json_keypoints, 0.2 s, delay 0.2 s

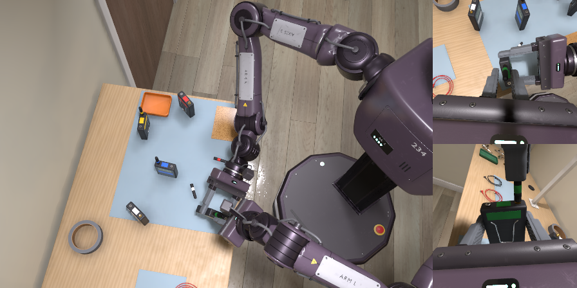R 542 -172 127, 85 44 -30, 53 -63 56, 64. L 539 -142 203, 20 -55 -81, -95 -32 -1, 20. Camera 686 40 1302, -22 -30 -93, -81 58 0
{"right": {"points": [440.7, -224.5, 163.1, 520.0, -145.0, 103.2, 564.7, -198.6, 150.7]}, "left": {"points": [515.3, -75.8, 300.7, 520.1, -148.2, 203.1, 558.1, -135.4, 203.7]}}

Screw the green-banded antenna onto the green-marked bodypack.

{"right": {"points": [440.6, -224.7, 163.2, 522.5, -148.3, 106.2, 561.9, -195.7, 148.3]}, "left": {"points": [514.7, -76.2, 300.4, 529.3, -154.0, 208.7, 548.1, -129.4, 196.8]}}
